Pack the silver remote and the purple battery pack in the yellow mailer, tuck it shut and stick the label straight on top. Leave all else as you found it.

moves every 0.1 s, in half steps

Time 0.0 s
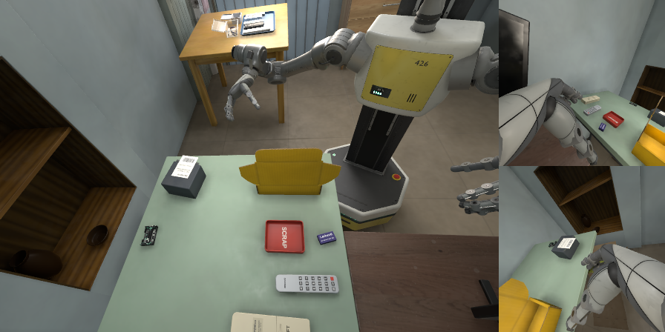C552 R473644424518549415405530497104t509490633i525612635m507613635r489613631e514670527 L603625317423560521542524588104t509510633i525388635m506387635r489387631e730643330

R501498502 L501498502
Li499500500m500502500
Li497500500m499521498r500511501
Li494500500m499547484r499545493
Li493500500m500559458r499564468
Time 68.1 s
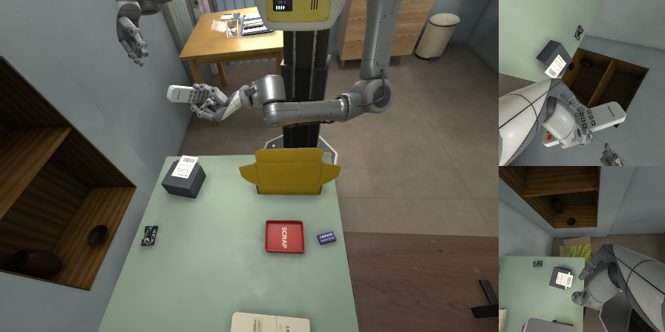C552 R406576418541564435432569524015t515528635i517572636m507547581r489543572e385563519 L444598393415458533551418526025t513480634i516426635m507452567r489454560e580624400

R521504484512510486500e489456476 L532456551559508520500e517524535
R521506484512510486500e491470472 L535458549557510519500e517522532
R521506484512508486500 L536460543558510516500
R521506481510508487500 L536462538558512516500e515524542
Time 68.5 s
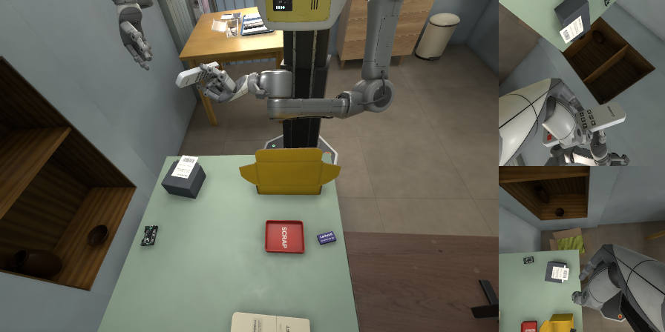C552 R410578414543565438442573536015t515528635i517572636m507547581r489543571e383557512 L451588403423437513561422485025t513480634i516426635m507452567r489454560e585630408

R521506481510510487500e495494461 L537464532558512513500e517520535
R524508479512512486500e495484461 L538466526560512512500e513522543
R526508478513512485500e496498455 L537468522559514510500e508526550
R526510478513510485500e498514451 L536470520559514510500e506524551
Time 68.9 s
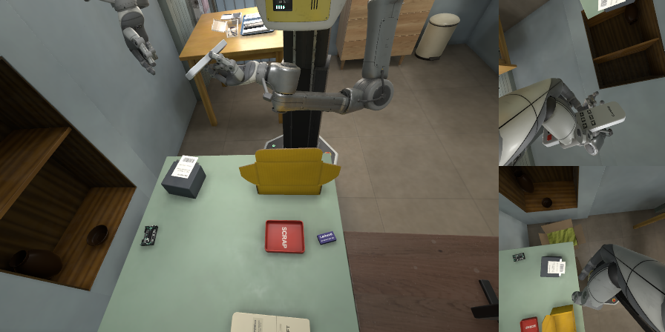C552 R415580409545566440454575547015t515528635i517572636m507547581r489543571e382555503 L459581407429431489564443448025t513480634i516426635m507452567r489454560e589634416

R524512476511512484500e501510452 L535474516557514509500t503478496
R526512475511512484500e499500460 L534478512559516508500t503478496
R526512475513512485500e502510453 L530482507558516506500t503478496
R526512475513512485500e503516452 L529484505558516503500t502478496
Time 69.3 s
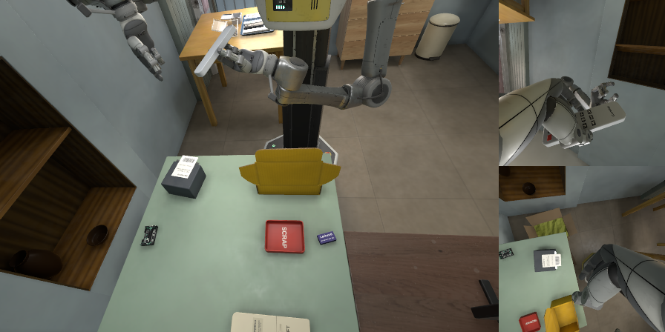C552 R420583403548566442467574558015t515528635i517572636m507547581r489543571e382557493 L466576409429438467558476422025t513480634i516426635m507452567r489454560e592637425

R529514472512512486500e505512454 L527488502558518503500t502478496
R529514472512514486500e504504459 L524492499558516503500t502478496
R526514472512514486500e505510461 L522494496558516500500t502478496
R529516472512514486500 L521500494560516499500t502478496
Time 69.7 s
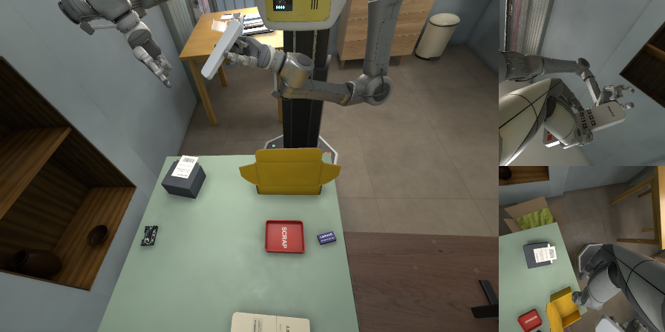C552 R425587397549566444482571568015t515528635i517572636m507547581r489543571e383559484 L470576408424456452547514413025t513480634i516426635m507452567r489454560e595638428

R530516470512514486500 L518504491560516499500t502478495
R530518470512514486500 L514506489559514498500t502478495
R530516470512514486500 L513510487558514496500t502478495
R531518471513514487500 L512514486558512496500t502478496i504522494
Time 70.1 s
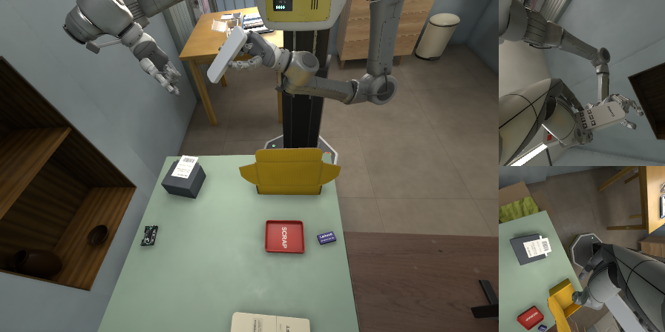C552 R431591390551566445497565576015t515528635i517572636m507547581r489543571e385564474 L473579405417482447538551423025t513480634i516426635m507452567r489454560e599638428

R530518470513514487500 L508518484559510495500t502478496
R530520470513514487500 L505522481560510492500t501478495
R530520470513514487500 L504528479560508492500t501478495
R530520470513514487500 L506532478561506491500t501478495
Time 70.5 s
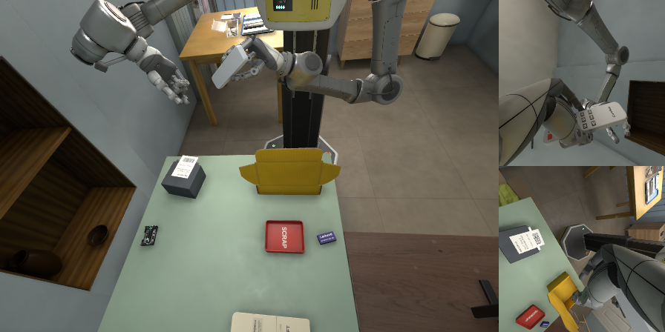C552 R437596383551567447512556582015t515528635i517572636m507547581r489543571e389569465 L473585400413511452537579451025t513481634i517427636m507452567r489454560e602637427

R530520470513516490500 L505538476560504489500t501478495i502521493
R530520470513516490500 L503542475559502488500t501478495
R528522468514514489500 L505548474559498485500t501478495
R527522469515514491500 L506554472559496485500t501477495i503520494
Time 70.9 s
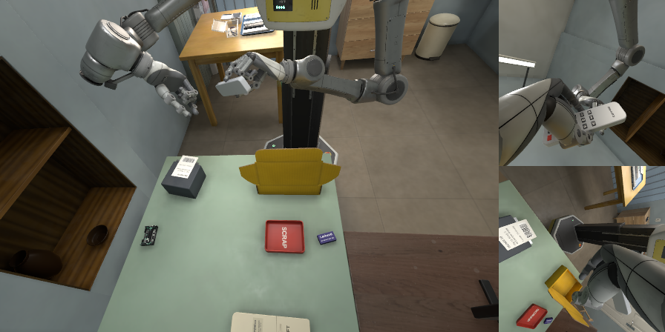C552 R443601376551569448525545585015t515528635i517572636m507547581r489543571e394574457 L474596395415539465545589489026t513481634i516427635m507452567r489454560e605636424

R525520470514514492500 L510558470558494483500t501477495
R525520470514514492500 L513562467557490482500t501477495
R526520472515512491500 L519568465555486480500t501477495
R525520473515512493500 L522572463555482480500t501477495
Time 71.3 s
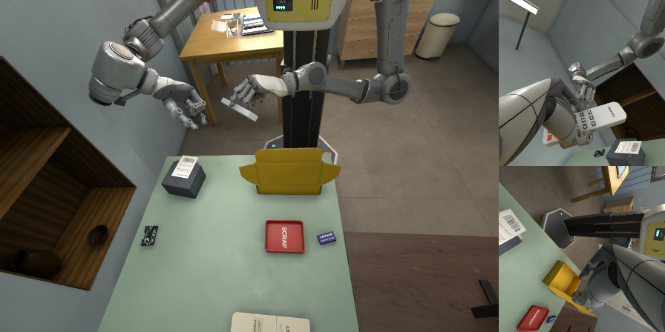C552 R448606369551571452537533587015t515528635i517572636m507547581r489543571e399577450 L476611388423561482555578530026t513481634i516427635m507452567r489454560e607635423

R524520472515512493500 L528576461554478479500t501477495e503498498
R524520472515512493500 L535578460552476475500t501477495
R522518473515510493500 L545580457548472473500t501477495
R519516475512508493500 L551580458545470473500t501477495
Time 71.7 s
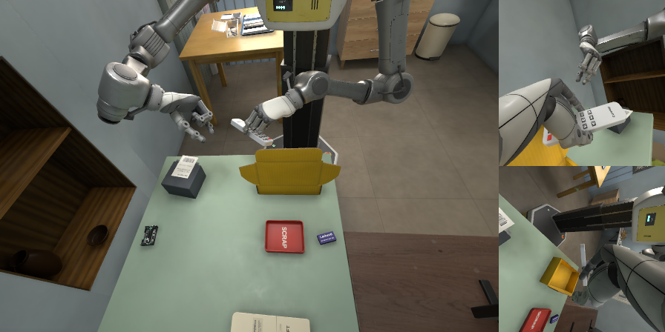C552 R453611362551574456545520587015t515528635i517572636m507547581r489543571e405580442 L484630379437578498557548566026t513481634i516427635m507452567r489454560e608635424

R517516477511508494500 L557574459540468474500t501477495
R516516478512510496500 L561568461534468476500t501477495
R517514479512508496500 L560560464529470478500t501477495
R515512481509506495500 L558552468524472479500t501477495
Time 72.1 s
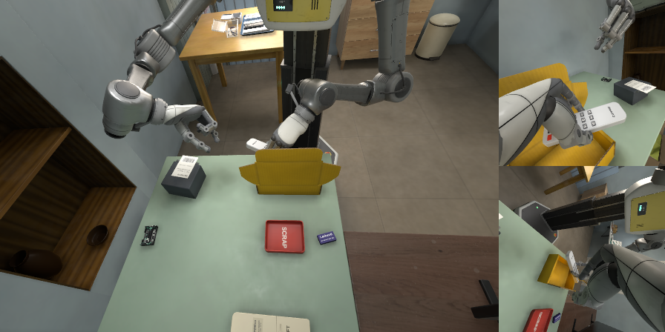C552 R456615357552576461551509585015t515528635i517572636m507547581r489543571e411581436 L497646371451587508545517588026t513481634i516427635m507452567r489454560e609636426

R512510483509506495500 L550540474518476481500t501477495
R510510487508506497500 L543530480513480485500t501477495
R509508488508504497500 L535522483509484488500t501477495
R510506490508504497500 L529516488507488490500t501477495e503496490
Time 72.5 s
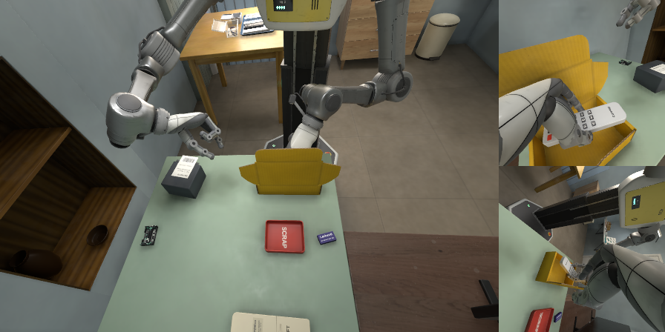C552 R458618354553576464554502584015t515528635i517572636m507547581r489543571e415581432 L507654366459590512532502595026t513481634i516427635m507452567r489454560e609636427

R508504494 L518508494t500480496i502517495
Lt500487498i502511497
R501498502 L501498502500500500500t499489498i501509498
Lt499490498
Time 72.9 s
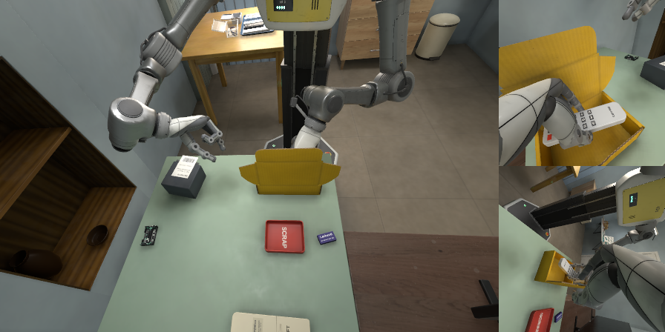C552 R459619352553577465556500583015t515528635i517572636m507547581r489543571e417581430 L509656365461591513529499596026t513481634i516426635m507452567r489454560e610636426

L500500503t499490499
L505520504t499489499
L510540507t499489499
L509552505500498500500t499489498
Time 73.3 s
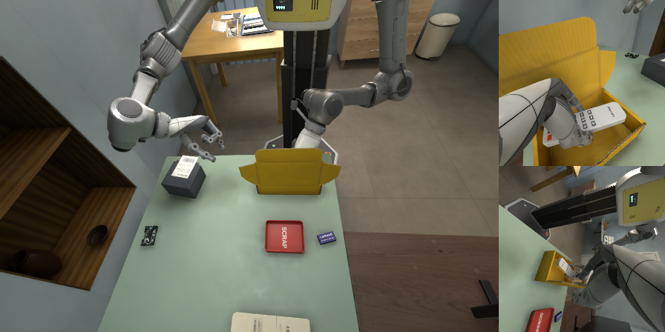C552 R459619352553577464556500583015t515528635i517572636m507547581r489543571e417581430 L510660365461591513529499596026t513482634i516426635m507452567r489454560e611636428

L505556504t499489498
L502556503t499488498i502511498
L502552503t499486498i502513497
L501540502499500498500t499484497i502515496
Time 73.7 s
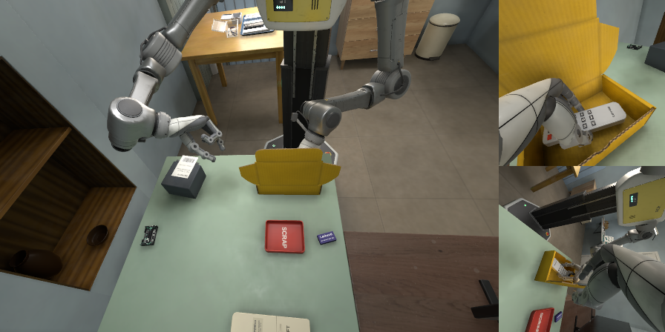C552 R459619352553577464556500583015t515528635i517572636m507547581r489543571e417581430 L510672365461591513528499596026t513481634i516426635m507452567r489454560e610638433

L501526502t500487498i502512497
L501512502500500500500t500496499i501504499
Lt500501500i500499500
hold
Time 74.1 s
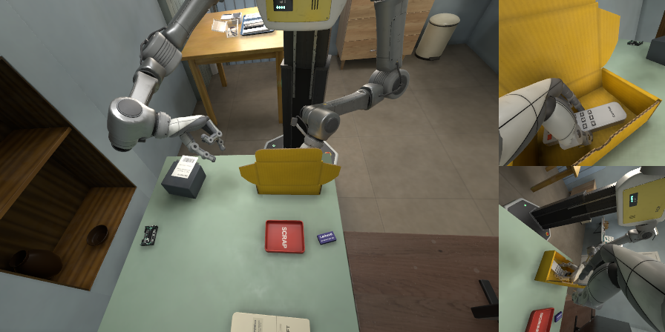C552 R459618352553577464556500583015t515528635i517572636m507547581r489543571e417581430 L510676365462592513529499596028t513483634i516425635m507452567r489454560e610638434

Lt500501500i500499500
Lt500501500i500499500
Lt500503500i500497500
Lt499504500i500493500m500501504r500501503
Lt500503500i500492500m500501506r500502506
Lt500501500m500500508r500503507
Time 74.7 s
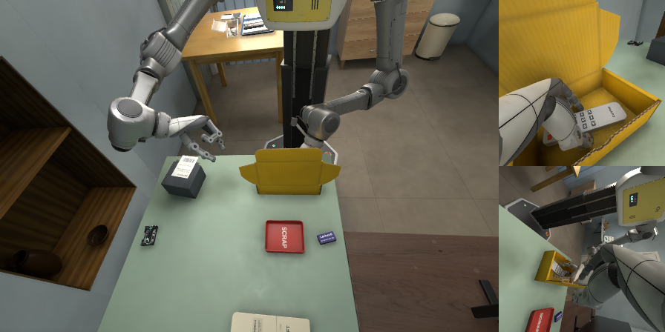C552 R459619352553577464556500583015t515528635i517572636m507547581r489543571e417581430 L510676365462592513529499596035t512487634i516418636m507453571r489455563e610638434

Lt500499500m500500507r500502507
Lt500498500m500500506r500501505
Lt501497500m500501504
hold
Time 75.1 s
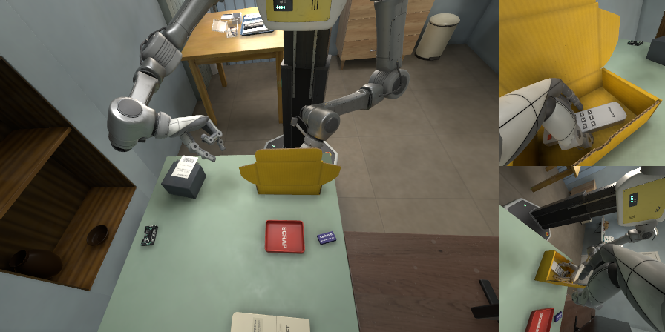C552 R459619352553577464556500583015t515528635i517572636m507547581r489543571e417581430 L510676365462592513529499596034t513485634i516416635m507453579r489457570e610638434

Lt500498500m500500501r500500501
L501494502
L501470502t500499500m500500501e505496484
L501442502e506492475
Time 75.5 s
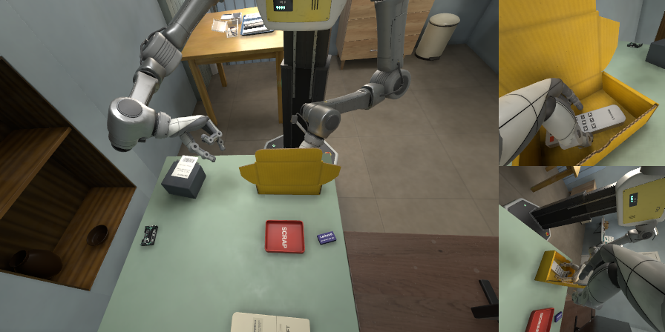C552 R459619352553577464556500583015t515528635i517572636m507547581r489543571e417581430 L510672365462592512528499596032t513483634i516416635m507453580r489457571e611638433

L501420502e501490469
L505410504501502502500t500502500i500497500e503488465
L532422518506510501500t499506500i500494500e534482469
L561440534513518500500t499507500i500493500e569470475
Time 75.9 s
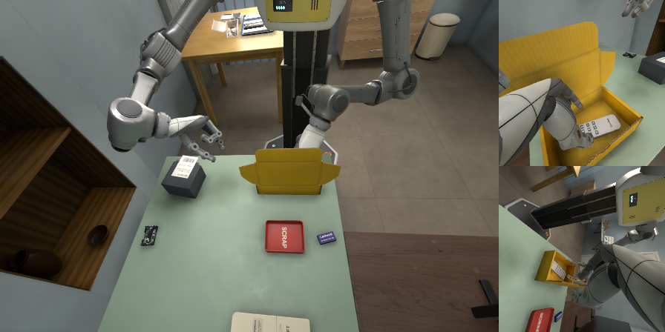C552 R458619352553577464556500583015t515528635i517572636m507547581r489543571e417581430 L515655368462591517533497594037t513486634i516412636m507453580r489457571e614635428

L588448536516522501500t499505500e597456476
L606450529516524498500
L618454515515526496500
L621458500514526495500
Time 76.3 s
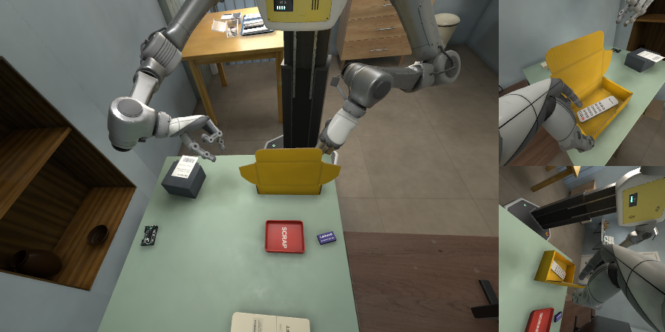C552 R459618352553577464556500583015t515528635i517572636m507547581r489543571e417581430 L538645373468589532549487586043t512490634i516408635m507453580r489457571e638623423

L620464478511526491500
L615470457508526491500
L600480430503526488500
L580490408495528486500
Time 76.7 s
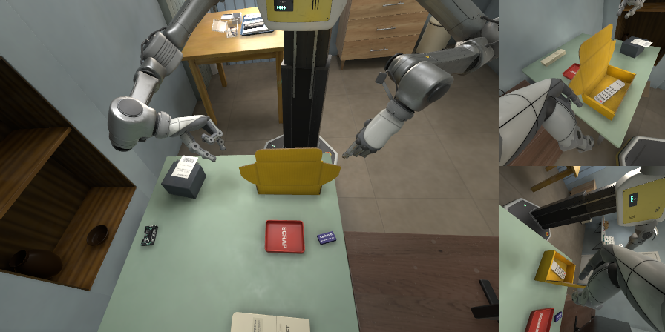C552 R459618352553577464556500583015t515528635i517572636m507547581r489543571e417581430 L561640362482590540563479575043t512490634i516408635m507453580r489457571e657601415

L544502390487528487500
L510514381480528487500
L478524386475528487500
L454530394471528489500
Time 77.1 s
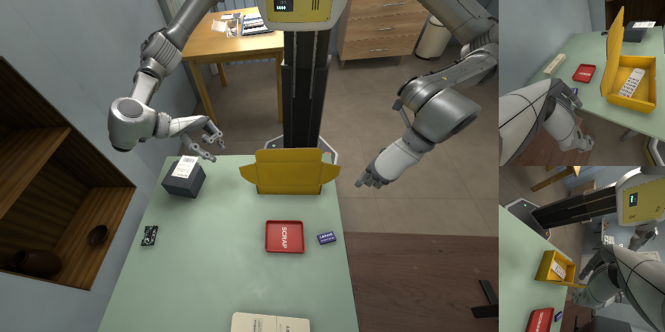C552 R459619352553577464556500583015t515528635i517572636m507547581r489543571e417581430 L562645336498596529577483562043t512490634i516408635m507453580r489457571e650595400

L434536404465530491500
L423540416462530494500
L418544429461530495500
L418546442459532496500
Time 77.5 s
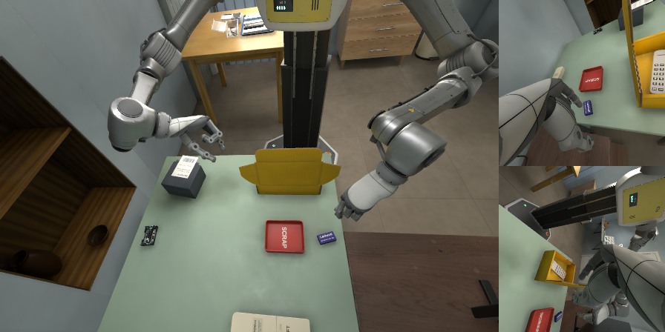C552 R459619352553577464556500583015t515528635i517572636m507547581r489543571e416581430 L547654317506600503589493546043t512490634i516408635m507453580r489457571e631600388

L424542460460530498500
L438536475464528500500
L453530488473522501500
L468522497478516501500
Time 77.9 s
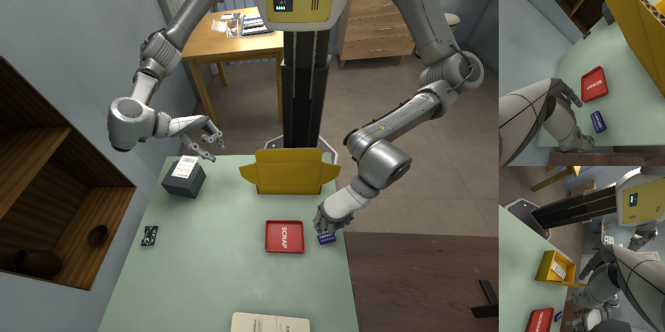C552 R459618352553577464556500583015t515528635i517572636m507547581r489543571e416581430 L534661310505598480596501529043t512490634i516408635m507453580r489457571e620604386

L481512502488510501500
L494504502496504501500
hold
hold
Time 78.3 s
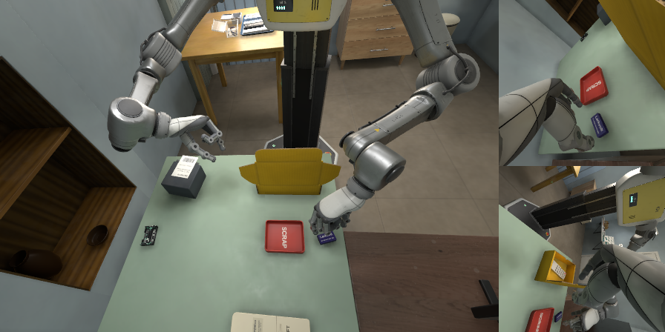C552 R459619352553577464556500583015t515528635i517572636m507547581r489543571e416581430 L533663310504597476597502526043t512490634i516408635m507453580r489457571e619606387

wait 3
L499498506
hold
L500498503
hold
hold
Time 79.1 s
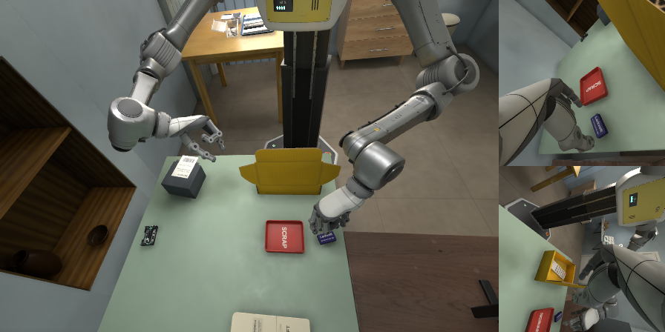C552 R459618352553577464556500583015t515528635i517572636m507547581r489543571e416581430 L533663310504597476597502526043t512490634i516408635m507453580r489457571e619606387

L502522499
L504548495
L504552495
L504542495
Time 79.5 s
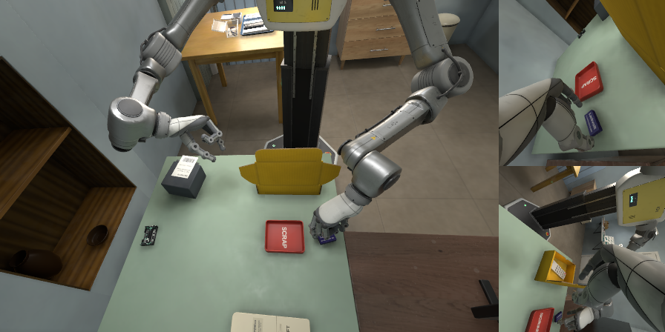C552 R459619352553577464556500583015t515528635i517572636m507547581r489543571e416581430 L533671309504597476597502526043t512490634i516408635m507453580r489457571e617608387

L500536497
L500530500
L501516502
hold
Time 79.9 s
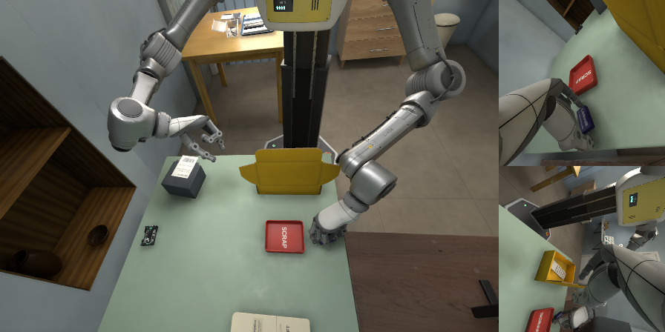C552 R459618352553577464556500583015t515528635i517572636m507547581r489543571e416581430 L533677308504597476597502526043t512490634i516408635m507453580r489457571e614610388

hold
Lt500498500i500502500
Lt501495500i500505500
hold
Li500505500
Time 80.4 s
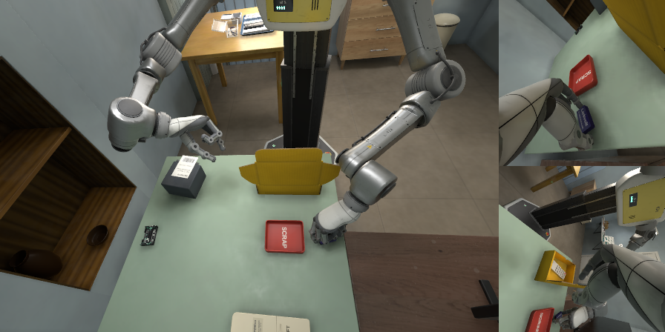C552 R459618352553577464556500583015t515528635i517572636m507547581r489543571e416581430 L533677308504597476597502526037t513486634i516413635m507453580r489457571e614610388

Lt501497500i500505500
Li500505500
Li500505500
Lt500498500i500505500
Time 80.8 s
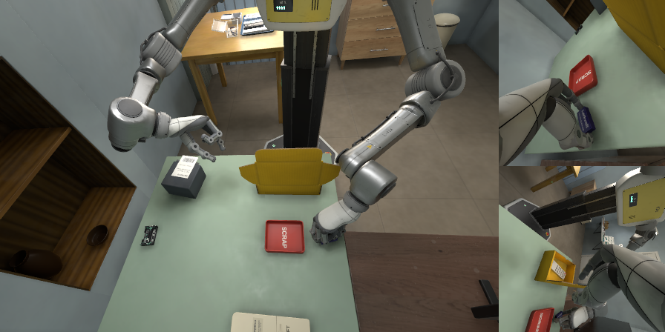C552 R459618352553577464556500583015t515528635i517572636m507547581r489543571e416581430 L533677308504597476597502526032t513485634i516418636m507453580r489457571e614610388

Lt500497500i500505500
Li500505500
Lt500498500i500503499
Lt500492499i501509498m500500498r500499498
Lt501485498i502515497m500500496r500500497
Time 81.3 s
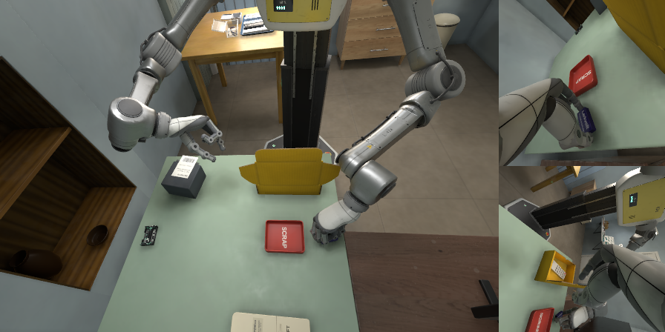C552 R459618352553577464556500583015t515528635i517572636m507547581r489543571e416581430 L533677308504597476597502526030t513484634i516422635m507453579r489456570e614610388

Lt501482498i502516497r500500497
L500496503t501481497i502517496m500500496r500500497
L500480503t501481497m500500497r500500497
L500462503t501482497m500500497r500500497
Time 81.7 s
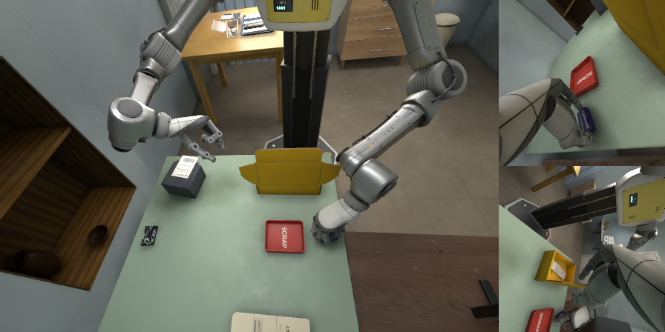C552 R459619352553577464556500583015t515528635i517572636m507547581r489543571e416581430 L533675308504597476597502526029t513483634i517422635m507453575r489457566e615609388

L500444507t501482497m500500497r500499497
L500436510t501482497m500500497r500499497
L499456508t501482497m500500497r500499497
L500482503t501482497m500500497r500499497
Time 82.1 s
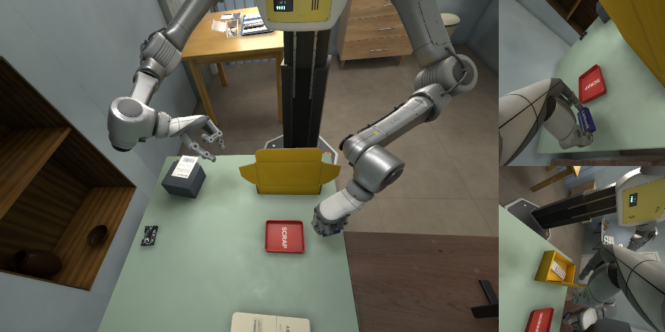C552 R459618352553577464556500583015t515528635i517572636m507547581r489543571e416581430 L533665309504597476597502526029t513483634i517422635m507453571r489455563e619606387

Lt501482497m500499497
Lt501482497r500499498
Lt501482497r500498499
Lt501482497m500499499
L501482504499498496500t501482497
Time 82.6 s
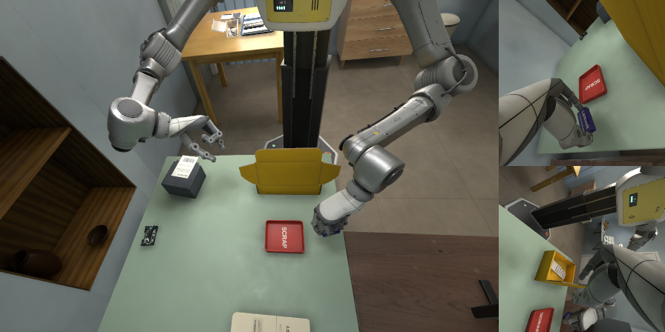C552 R459618352553577464556500583015t515528635i517572636m507547581r489543571e416581430 L533665309504597476597502526029t513483634i517422635m507452568r489453560e618606387

L500454507499496486500t501482497
L498426517500498480500t501482497
L492404529499498478500t501482497
L486390541498498481500t501482497
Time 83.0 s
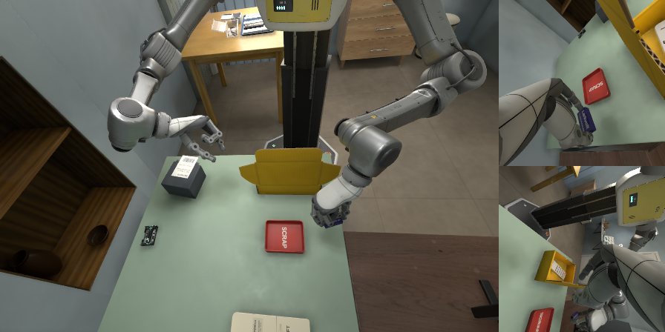C552 R459619352553577465556500583015t515528635i517572636m507547581r489543571e416581430 L533651312516595475596491528030t513483634i517422635m507451568r489453560e619601383

L479382551498500484500t501482497
L476380557497502487500t501482497
L473382564497502487500t501482497
L471388570497504490500t501482497
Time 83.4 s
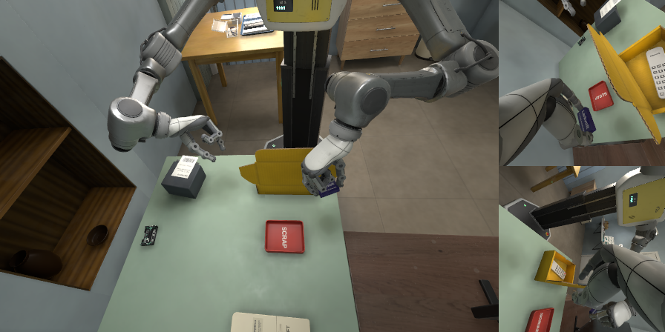C552 R459618352553577465556500583015t515528635i517572636m507547581r489543571e416581430 L528625324526593472594482527030t513483634i517422635m507451568r489453560e618593377

L466394577497506490500t501482497
L463402586497508492500t501482497
L459414597495510494500t501482497
L457446604495514496500t501482497
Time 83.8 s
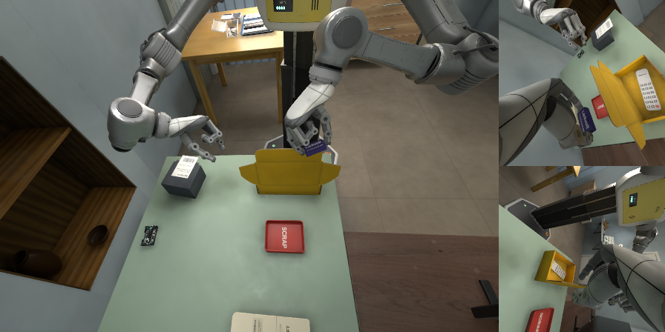C552 R459619352553577465556500583015t515528635i517572636m507547581r489543571e416581430 L521605342528590467595478523030t513483634i517422635m507451568r489453560e611585371

L457486604494520499500t501482497e456518499
L460534592495522504500t501482497
L466580574496524508500t501482497
L473606554497524510500t501482497
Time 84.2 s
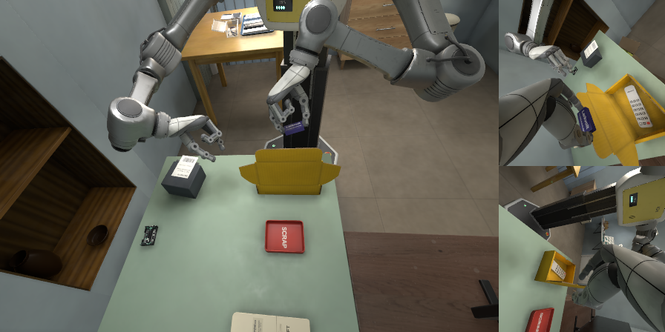C552 R458619352553577464556500583015t515528635i517572636m507547581r489543571e416581430 L511611361520589458598481508030t513483634i517422635m507451568r489453560e606594374

L478618534500524513500t501482497
L482620519501524514500t501482497
L486618508501524514500t501482497
L486610498499522516500t501482497
